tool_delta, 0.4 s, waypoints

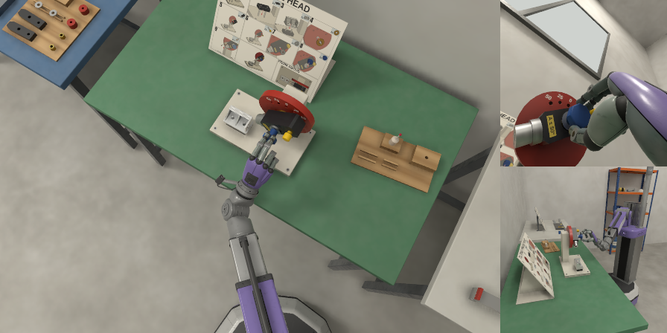R 40 985 354, 51 0 86, 6 -100 -3, 34, tips 15 22 122, 24 70 123, 7 71 123, -8 30 72, -16 30 63. Base. Camera 1201, -1 96 27, 100 1 0

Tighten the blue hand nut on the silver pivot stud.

R499500501500499605485t503518495i498489498m500494498r500498494l501499497
